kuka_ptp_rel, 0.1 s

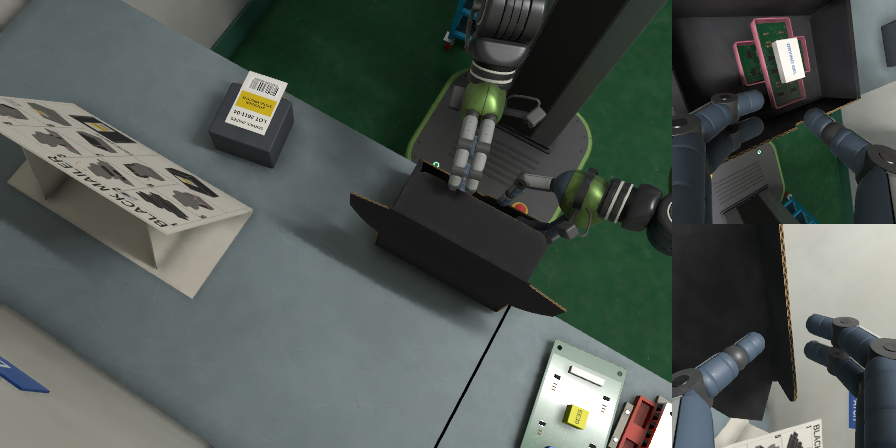R joints -24 -11 117 -3 -69 11, 554 -37 1062, 94 26 -24, 25 0 97, 31, tips 0 -24 145, 12 25 146, -12 23 146. L joints 3 -1 88 74 -92 63, 491 57 930, 26 -57 -78, -29 -81 50, 31, tips 0 25 145, 12 -24 147, -12 -23 146. Torso joints 759. Base. Camera 917 -32 1812, -28 -16 -95, -52 85 1

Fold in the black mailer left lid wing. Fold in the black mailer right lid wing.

R: PTP_REL {A1 2.78, A2 -0.92, A3 1.74, A4 3.40, A5 -2.06, A6 -1.77}
R: GRIP(31.4)
R: SET_index({index_x 0.0, index_y -1.2, index_z 0.0})
L: PTP_REL {A1 1.67, A2 -0.29, A3 1.10, A4 -1.76, A5 -1.56, A6 -3.45}
L: GRIP(31.0)
